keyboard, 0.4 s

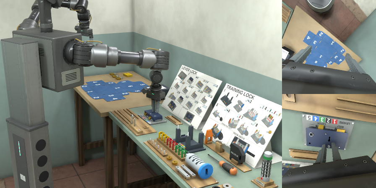R 86 760 1998, 0 100 0, -72 0 70, 18. L -380 451 2410, 0 100 0, -77 0 64, 110. Base. Camera 1609, 0 31 95, 100 0 0

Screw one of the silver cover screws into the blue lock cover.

R> f1 w1 q46 z5
